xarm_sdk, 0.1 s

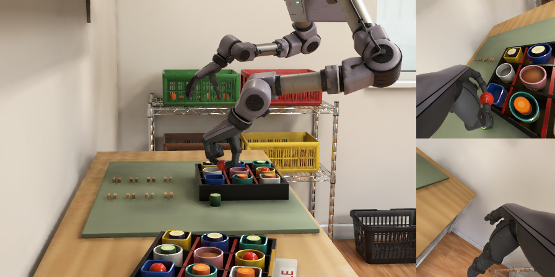R 340 -380 190, 0 0 -100, 100 0 0, 96, tips 15 -12 123, 26 105 124, 5 106 125, -16 106 122, -40 102 103. L 345 375 100, 0 0 -100, -81 59 0, 12, tips 15 -27 108, 22 -62 110, 5 -44 64, -12 -42 57, -28 -39 52. Base. Camera 490 1859 478, -7 -98 -20, -100 7 0
right.set_servo_cartesian([339.9, -379.6, 189.9, -180.0, 0.1, 90.0])
right.set_gripper_position(850)
right.move_thumb(15.0, -12.1, 123.1)
right.move_index(25.9, 105.4, 124.4)
right.move_middle(5.0, 106.3, 125.3)
right.move_ring(-16.1, 106.2, 121.7)
right.move_little(-39.7, 102.0, 103.2)
left.set_servo_cartesian([345.2, 374.9, 99.6, -180.0, 0.1, -125.9])
left.set_gripper_position(103)
left.move_thumb(14.7, -26.6, 108.4)
left.move_index(22.3, -62.5, 109.8)
left.move_middle(5.0, -44.0, 64.0)
left.move_ring(-11.7, -42.1, 57.4)
left.move_little(-27.5, -39.2, 52.4)
base.move(0.0, 0.0, 0.0)

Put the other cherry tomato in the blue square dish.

right.set_servo_cartesian([340.2, -379.6, 190.0, -180.0, 0.0, 90.0])
left.set_servo_cartesian([363.7, 352.9, 85.0, -180.1, 0.3, -120.7])
left.set_gripper_position(0)
left.move_thumb(16.0, -29.8, 107.1)
left.move_index(22.4, -58.8, 108.0)
left.move_middle(5.0, -44.1, 63.9)
left.move_ring(-11.5, -41.8, 57.3)
left.move_little(-27.2, -38.9, 52.4)
base.move(0.0, 0.1, 0.0)
